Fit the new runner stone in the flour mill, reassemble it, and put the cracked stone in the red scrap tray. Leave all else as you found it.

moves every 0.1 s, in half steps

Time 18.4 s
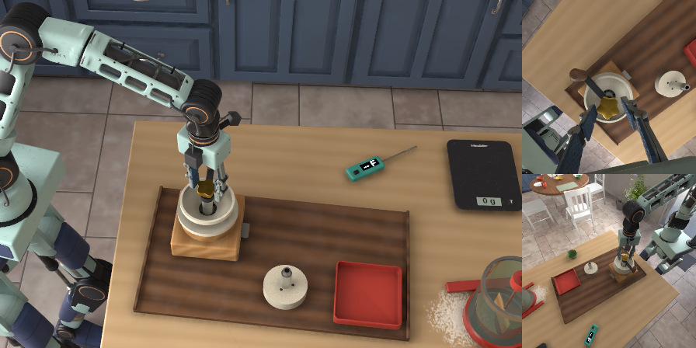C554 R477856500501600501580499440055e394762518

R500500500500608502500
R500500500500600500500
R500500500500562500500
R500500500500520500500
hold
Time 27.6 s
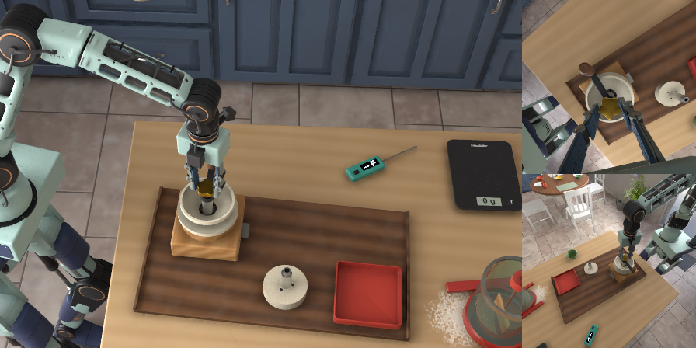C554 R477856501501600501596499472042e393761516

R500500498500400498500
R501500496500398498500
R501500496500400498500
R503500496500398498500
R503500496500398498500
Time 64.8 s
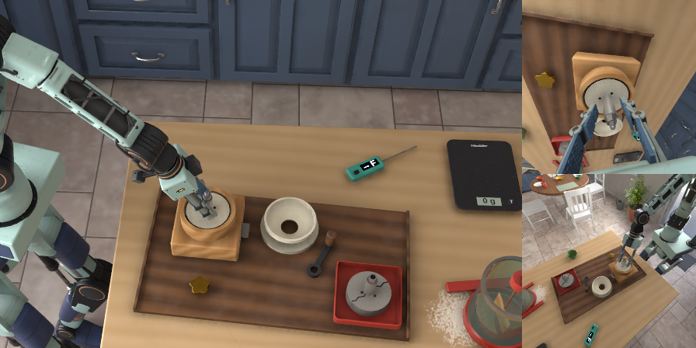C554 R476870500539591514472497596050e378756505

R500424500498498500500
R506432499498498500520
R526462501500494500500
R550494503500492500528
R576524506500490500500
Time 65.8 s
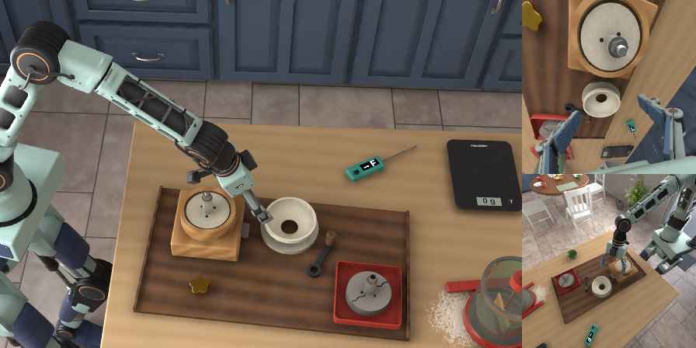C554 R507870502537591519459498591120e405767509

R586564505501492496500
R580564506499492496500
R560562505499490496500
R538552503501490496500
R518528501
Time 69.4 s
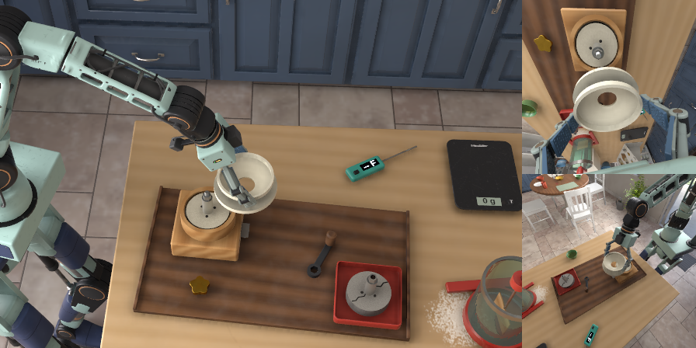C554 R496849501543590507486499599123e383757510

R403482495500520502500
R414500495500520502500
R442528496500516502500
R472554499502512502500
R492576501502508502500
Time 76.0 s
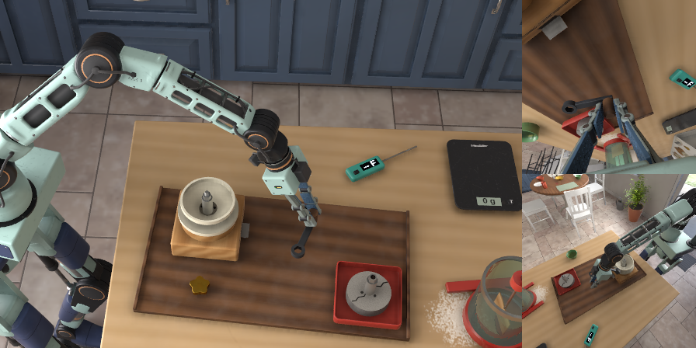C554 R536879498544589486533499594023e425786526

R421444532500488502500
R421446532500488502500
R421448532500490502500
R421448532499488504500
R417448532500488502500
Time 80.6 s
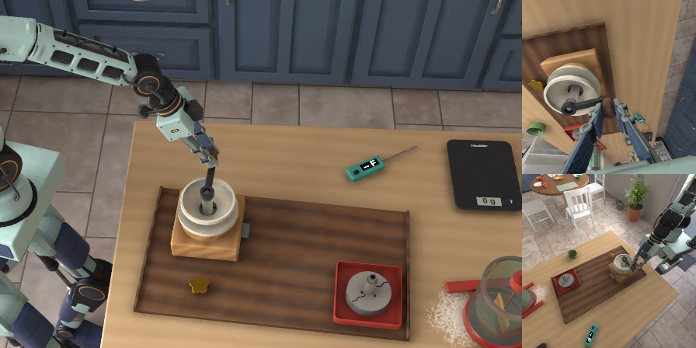C554 R478856522545589500502499600023e369754508

R500468498508500499500
R500480500504498499500
R500492500
hold
hold
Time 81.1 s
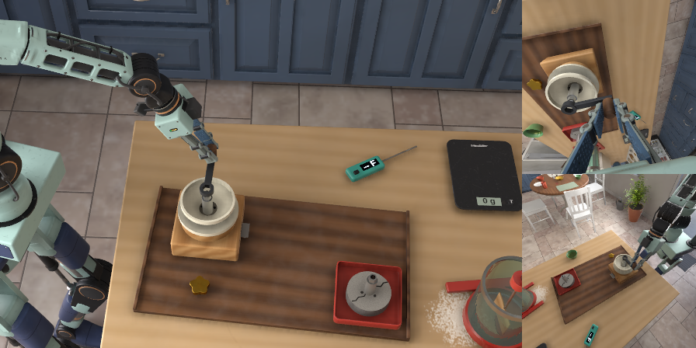C554 R478851522545589504501495600023e367754505

R502510502494502501500
R501518504488502500500
R503520507486500499500
R501520504487500502500
R499516504489500502500
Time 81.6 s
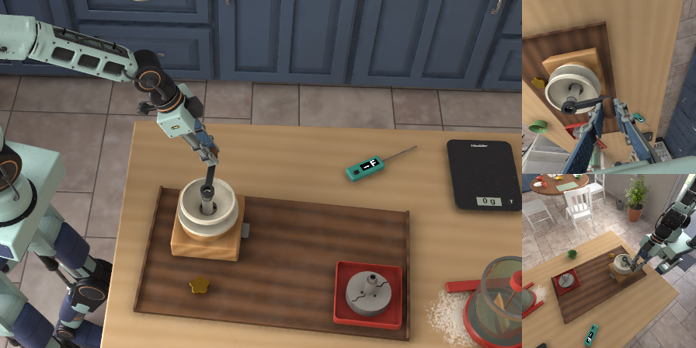C554 R478856523544590496502504600023e370754509

R499512504492500501500
R500508502494500499500
R500504500
R498502498
hold
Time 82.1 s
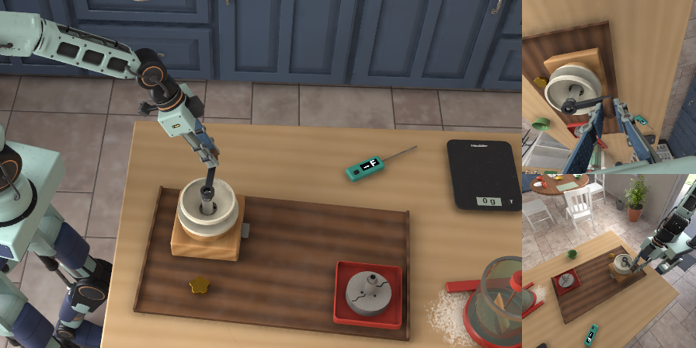C554 R478858523544589492502508600023e371755511

R499502496
R501502496
hold
R500500498502500500500
R501500496
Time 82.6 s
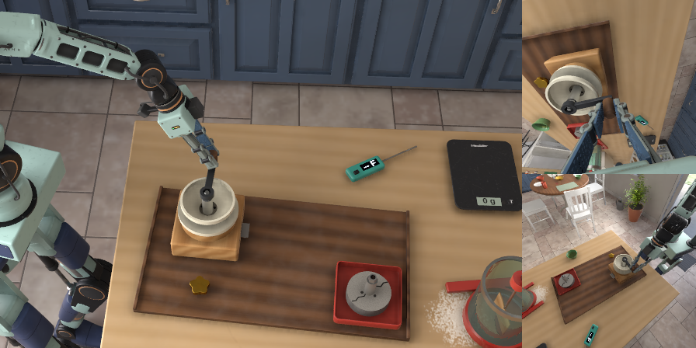C554 R478858523544589492502508600023e371755511

R501500496504500501500
R498502498508500499500
R498502498511500498500
R500500498508500499500
R500500500506500499500
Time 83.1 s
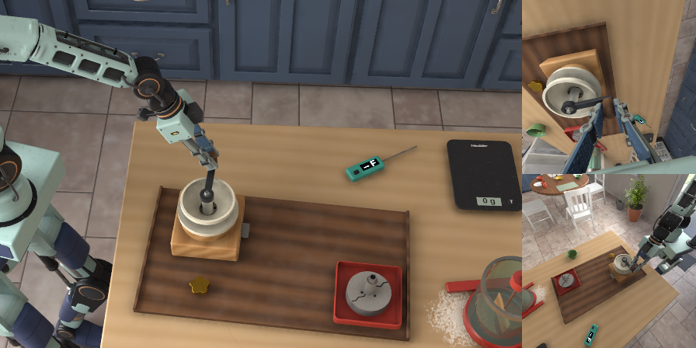C554 R478858522545589499502501600023e370754509

R500502500
R500502500
R500502500
hold
hold
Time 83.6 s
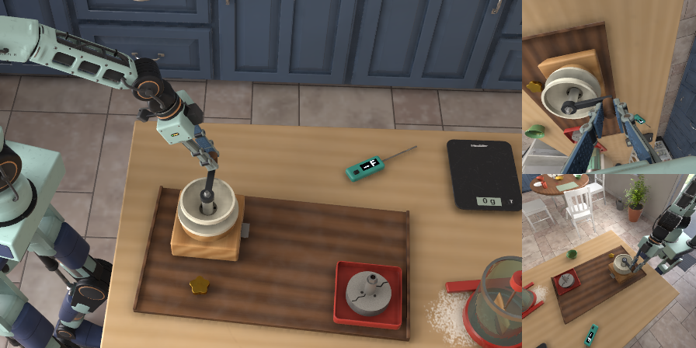C554 R478859522545589499502500600023e370754509

R500502500502498500525
hold
hold
hold
hold
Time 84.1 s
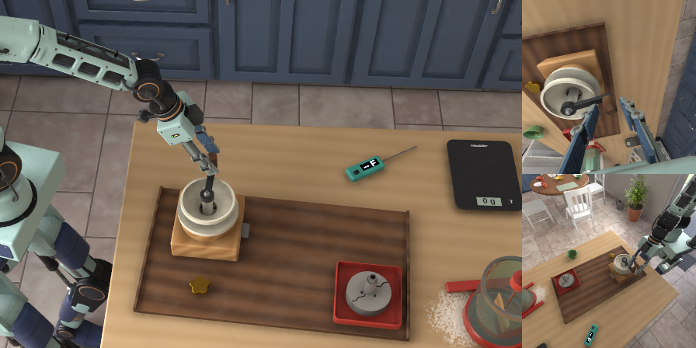C554 R478859522545589500501499600048e370754509

hold
R500484500
R500458500
R500438500500500502507
R499434496499500506500
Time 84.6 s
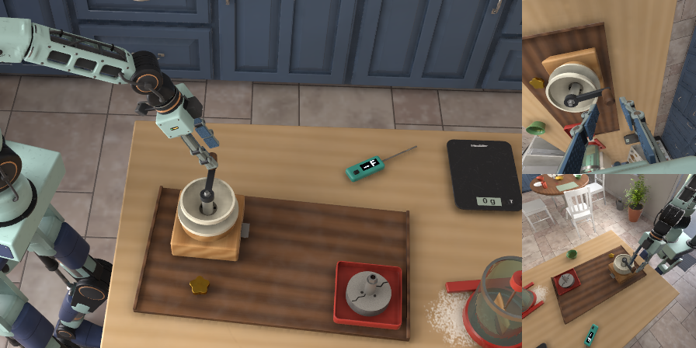C554 R478851522545590500501499600049e367754506

R500446478501500508500
R497466451500498512500
R493492424499498514500
R495512406501498514500
R494526399501498514500
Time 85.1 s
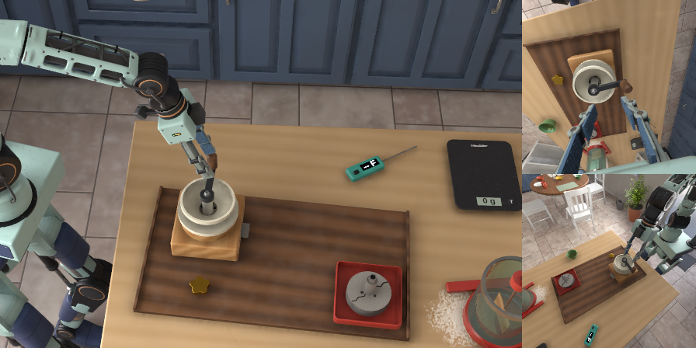C554 R477844506535594501500499600055e368754505

R492534399499498514500e542508526
R493540401499498514500e555512530
R494548408499498514500e566516528
R494556408499498514500e576520520
R495562414498498514500
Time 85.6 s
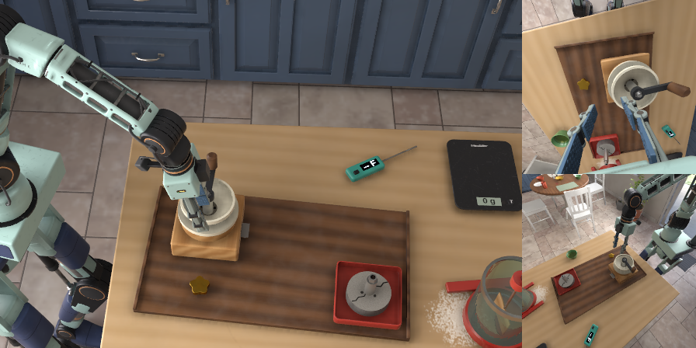C554 R475855482523597502498498600055e385758512

R494572422498498514500
R494582430498498514500
R495586446500498512500
R497590463500498512500
R496582479498498512500
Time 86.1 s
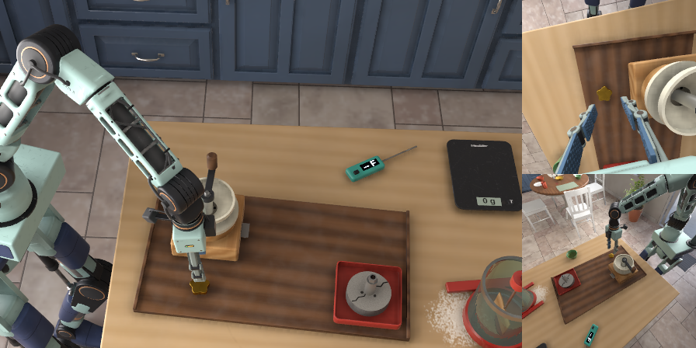C554 R474876463509600502496498600055e408768510

R497566491498498514500e556540506
R500540500498500510500
R500518500
hold
hold
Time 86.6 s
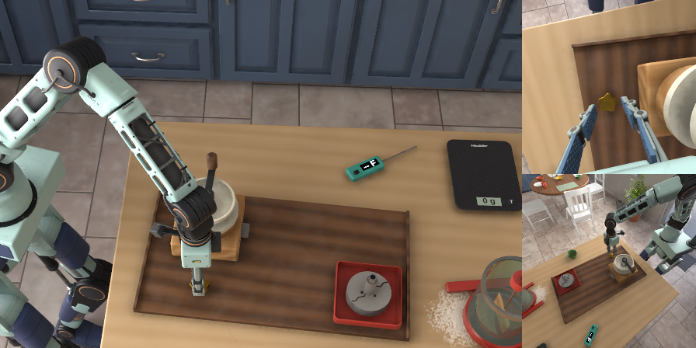C554 R473889461500600501495499600055e416774510

hold
R500516500500498500500
R500532500
R500538498
R500530500
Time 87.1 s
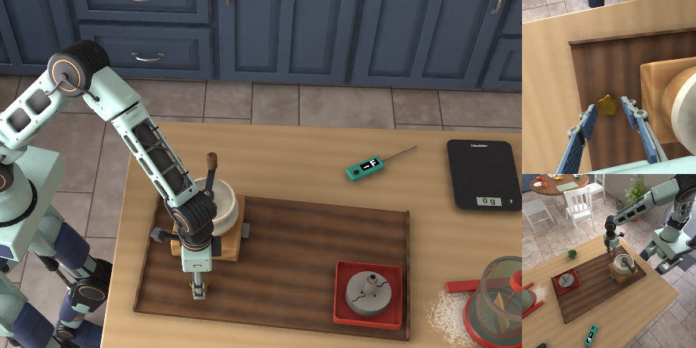C554 R473894461500600501494499600055e418776510

R500516500
R500504500
hold
R500500500498500500478
hold
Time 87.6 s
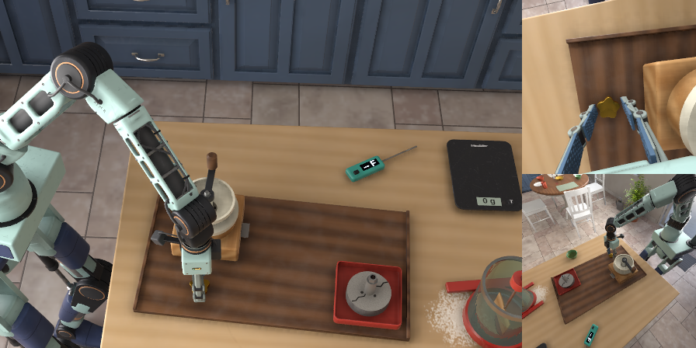C554 R473897461501600501494499600054e419777509

hold
hold
hold
hold
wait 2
R500472500500496500500
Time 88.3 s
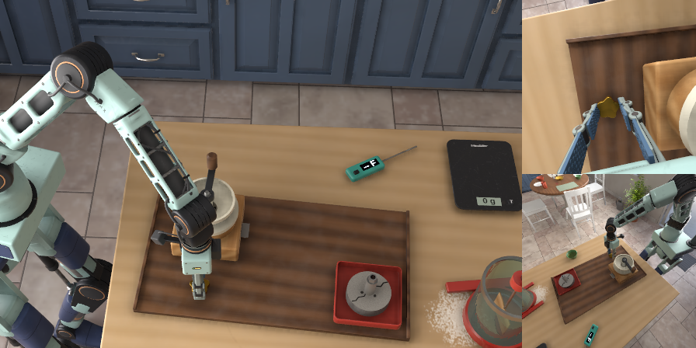C554 R473897461501600501494499600042e419777510

R500442500500492500500
R499416506500490500500
R502408513500488500500e459470511
R502404523500486500500
R504408535500488502500
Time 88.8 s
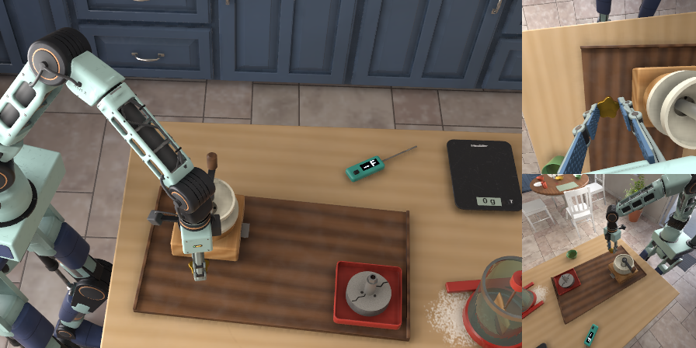C554 R474878463501600500486500599042e408769512

R504414547500488502500
R506422558500488500500
R506432570500488500500
R506440578502488500500
R507452585502486502500
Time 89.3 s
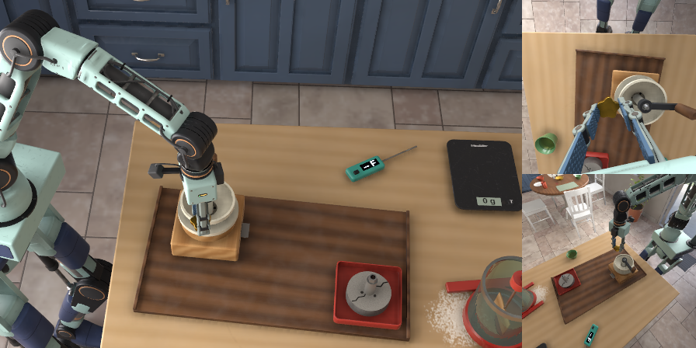C554 R475855481501600500473500596042e396762515

R509462587500486502500e478494520
R508478581500488500500e484496521
R506490568502488500500e489498516
R502508543502490500500
R502520521500492500500
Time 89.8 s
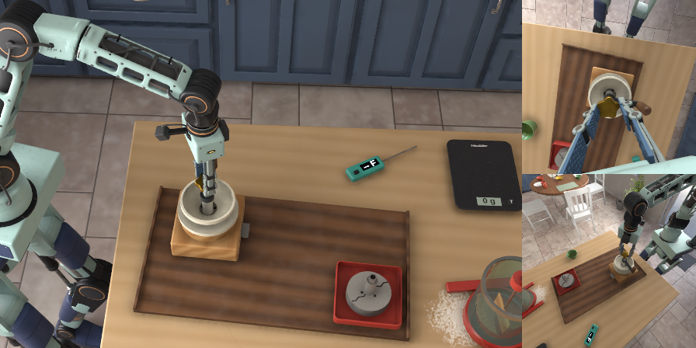C554 R476850500500600500462500593042e392761519

R501516508
R500506502
hold
hold
R502504498
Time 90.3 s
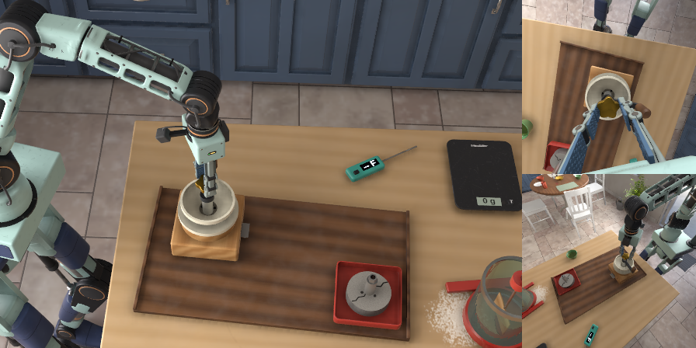C554 R476852501501600500460500592042e393762520

R503510496498500500500
R501512496
R500508500
R500506500
R500506500
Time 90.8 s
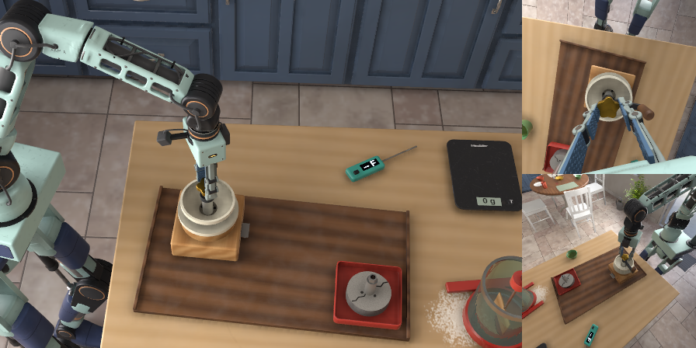C554 R477855501501600499460501592042e394762520

R500506500
R500506500
hold
hold
R502502500500546500500
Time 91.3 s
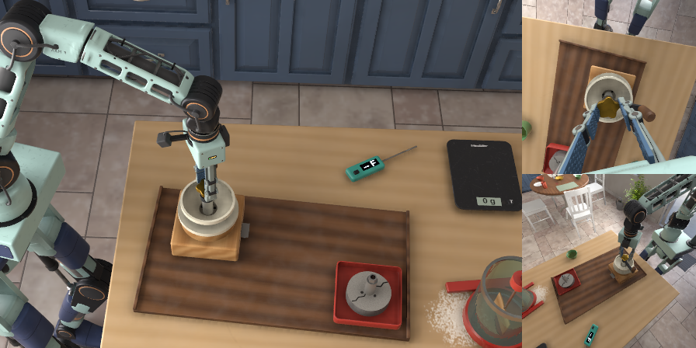C554 R477856501501600499460501592042e394762520

R502502500500592500500
R502502500498608498500e505508529
R502502500498610498500
R502502500498612500500
R502502498498612500500
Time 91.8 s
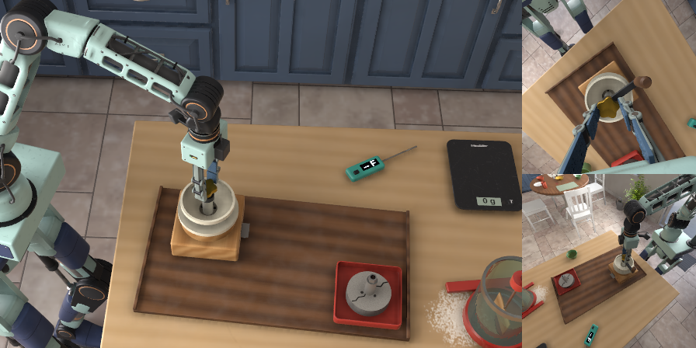C554 R477856501500600500552500585042e395764526

R502502498498612500500e510516536
R502502498498612500500
R502502498498612500500
R500502498498610500500e511524543
R500502498498610500500
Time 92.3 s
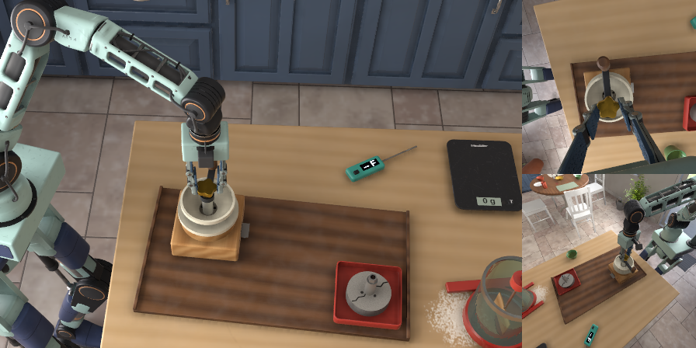C554 R477856500501600500600499497042e398769536

R500502498498608500500
R500502500498610500500e516532548
R500502500498610500500
R500502500498610500500
R500502500498610500500
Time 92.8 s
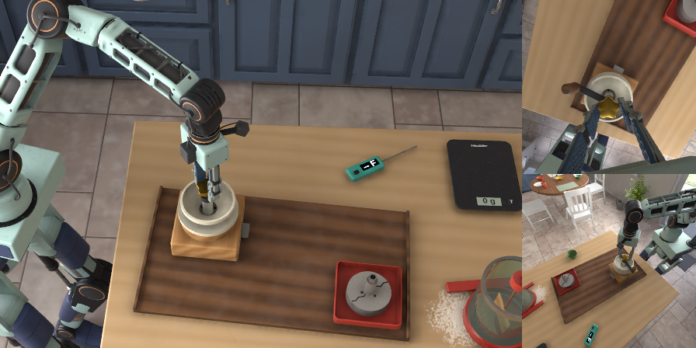C554 R477856500501600500548500412042e403777547

R500502500498610500500
R500502502498602500513e520544538
R500502502498564500500
hold
hold
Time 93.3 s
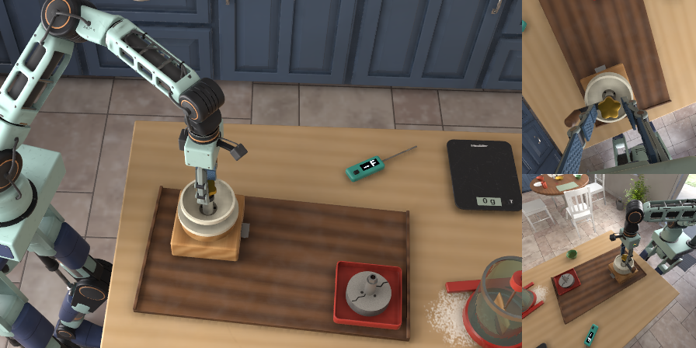C554 R477856500501600500480500402055e406785554

hold
hold
R500500500500454502500
R500500500500408502500
R500500498500394500500
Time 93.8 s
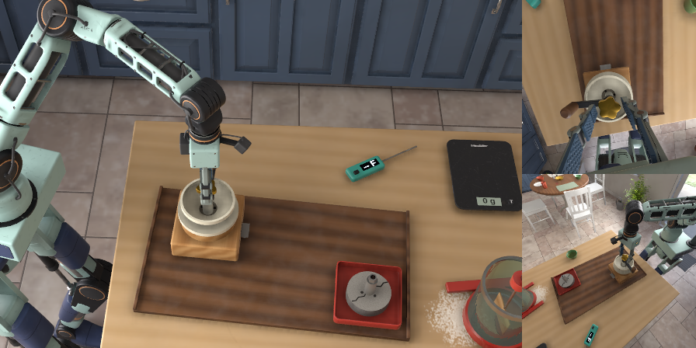C554 R477856500500600499515499401055e404781550

R500500498500394500500e482464466
R500500500500392500500
R500498500500390500500
R500498500500392500500
R500500500500392502500e486474463
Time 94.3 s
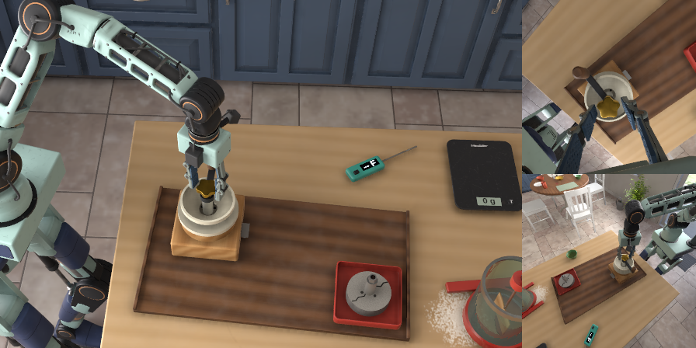C554 R477856500501600499588499452055e399771540

R500500500500392502500
R500500500500390500500
R500500500502390500500e490482466
R500500500502392502500
R502500500500392502500
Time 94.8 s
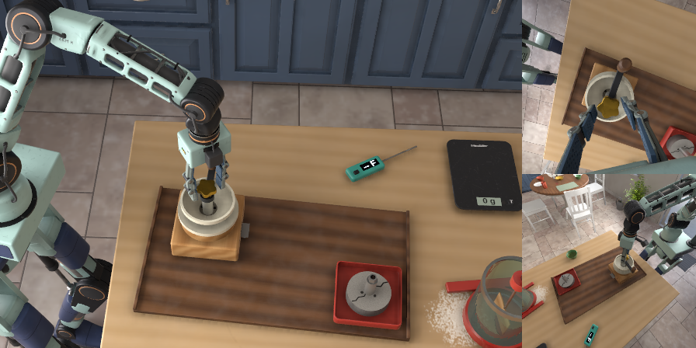C554 R477856500501600499586500550055e396766530

R500498500500392500500
R498498500500392500500
R500500500502392500500e496492477
R500502500502392502500
R502500502500392502500
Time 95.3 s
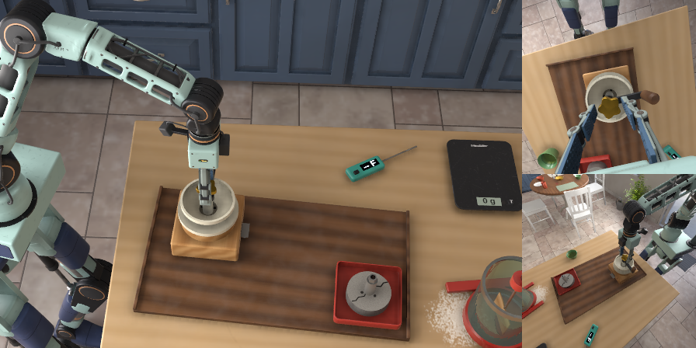C554 R477856500501600499502501600055e395763522

R500498500500390500500
R500500500500392500500
R500500500500392500500
R500500500502392502500e500498488
R500500500502392502500
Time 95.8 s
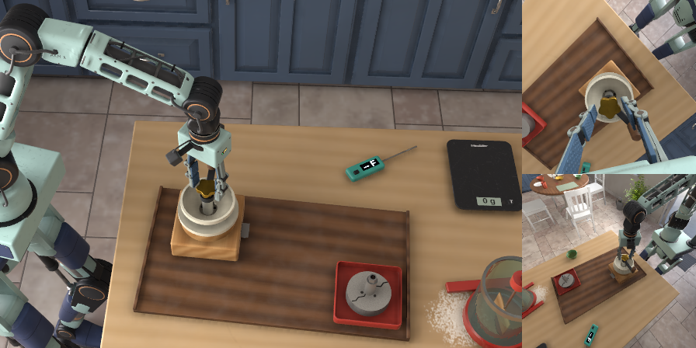C554 R477856500501600499410501544055e394762516

R500500500500392500500
R500500500500392500500
R500500500500390500500
R502500500500392500500
R500500500500398502500e499500494
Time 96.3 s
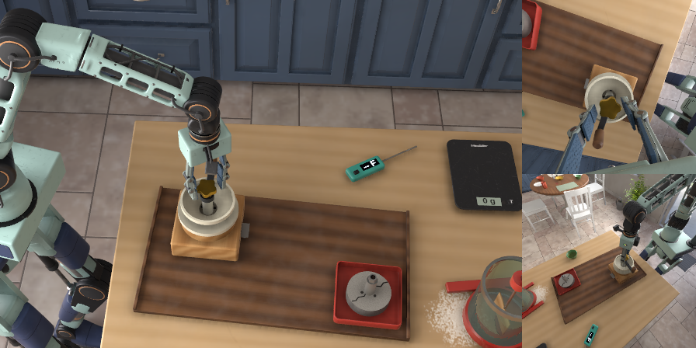C554 R477856500501600499416500445055e393761512

R500500500500438502500
R500500502500478500500
R500500500
R500500500502500500478
hold
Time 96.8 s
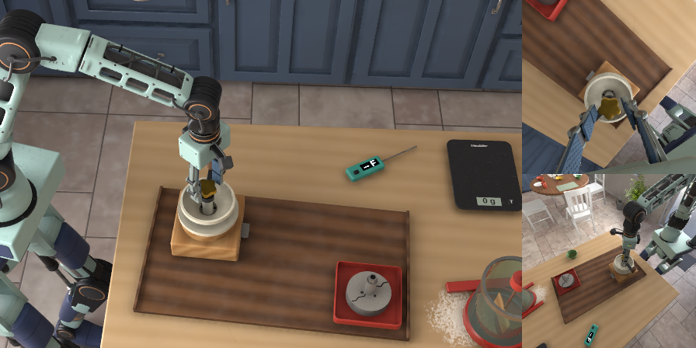C554 R477856500501600499435500424053e393761511

R500500500
hold
hold
hold
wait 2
R498500498498546500500
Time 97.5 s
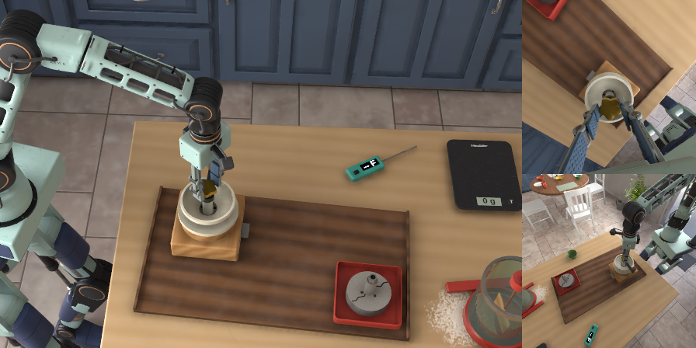C554 R477856500501600500435500424042e394761511

R498500498498592500500
R498500498498608500500
R500500498498608500500
R500500498498608498500e500502520
R500500498498608498500
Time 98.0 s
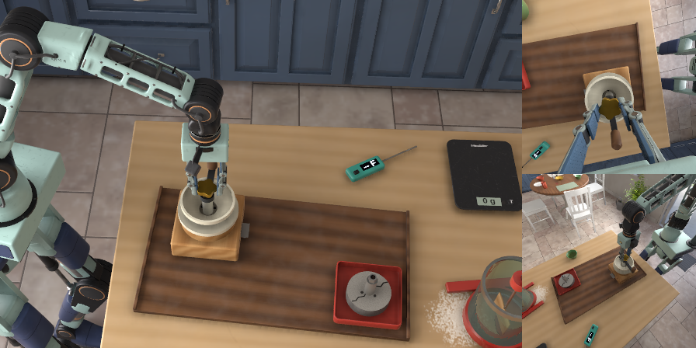C554 R477856500500600500400500500042e394761515

R500500498498608500500
R500500498498608500500
R500500498498610498500
R500500498498610498500e500504524
R500500498498608500500
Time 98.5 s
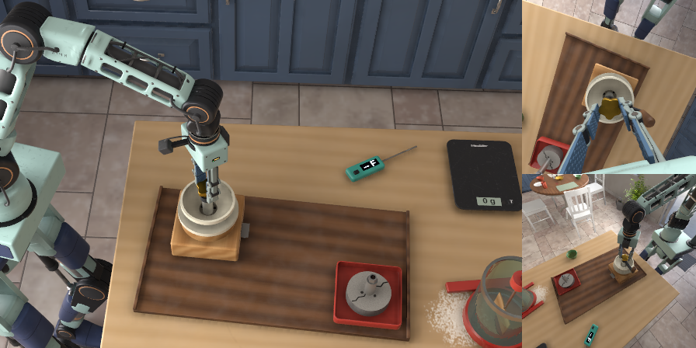C554 R477856500500600500457500590042e395762519

R500498498496610499500
R500498498496610499500
R500500498498610500500e503508529
R500500498498608500500
R502498498496604499500
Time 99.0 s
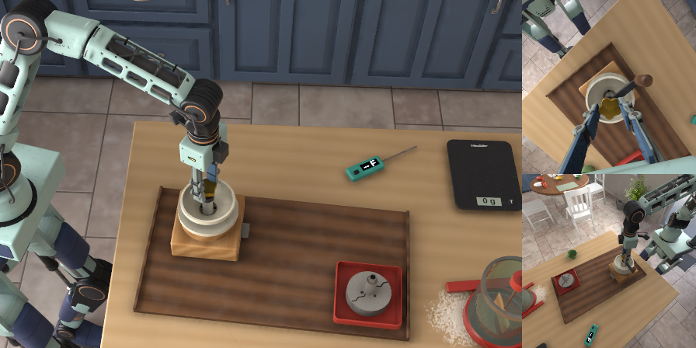C554 R476856500500600500556500583042e395764526

R502498498496580499500
R502498498498552500500
R502498498498540500500e503508519
R503498496498536500500
R503498496498534500500
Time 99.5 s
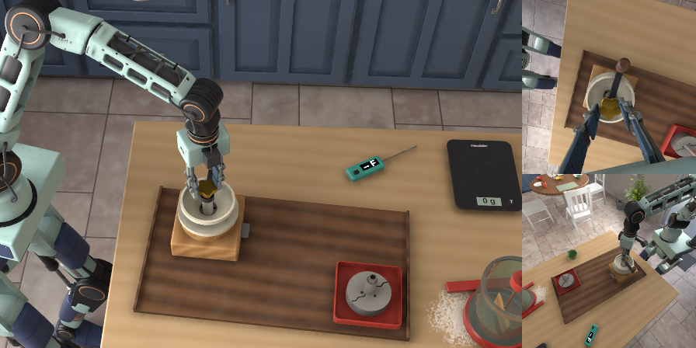C554 R476857500500600500591499543042e396766531

R501498496498540500500
R500498498498566500500
R500498498498596500500e511522541
R502498498498608500500
R502498498498608500500
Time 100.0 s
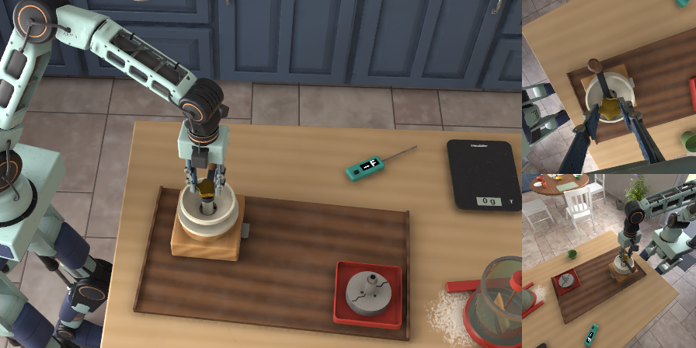C554 R477857501501600500596499474042e398770538

R502498498498608500500
R500498498498608500500
R500498498498612500500e522540547
R500498498498610500500
R500498498498608502500
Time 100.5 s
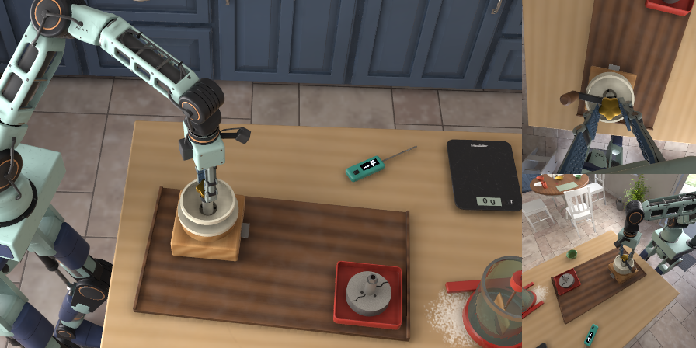C554 R477857501501600500526500404042e403779549

R500498498498600502513
R500498498498564500500
R500500500498522500500
hold
hold
